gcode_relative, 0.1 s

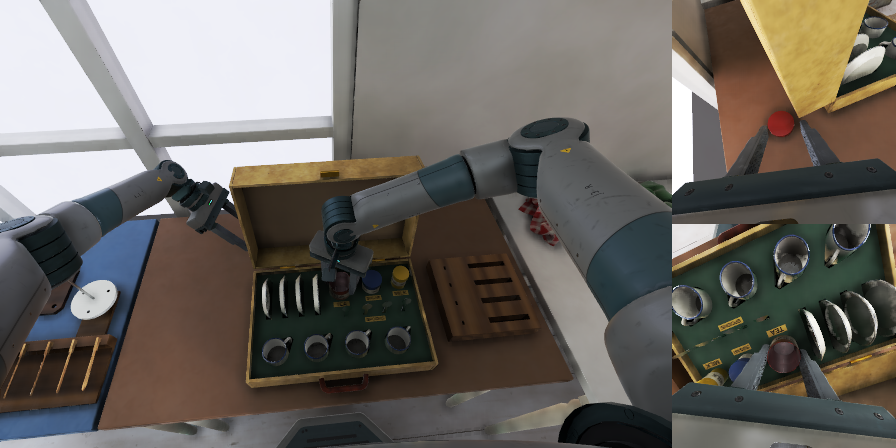R 491 -51 77, 0 0 -100, 50 87 0, 55. L 670 187 56, -16 -61 -78, -97 26 0, 60. Base. Head -5 53. Camera 131 -6 802, 60 -6 -80, -9 -100 0

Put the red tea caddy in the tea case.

T1 G91 G1 X0.0 Y0.0 Z0.0 A0.0 B0.0 C0.0 S65.8
T2 G91 G1 X0.0 Y0.0 Z0.0 A0.0 B0.0 C0.0 S81.9
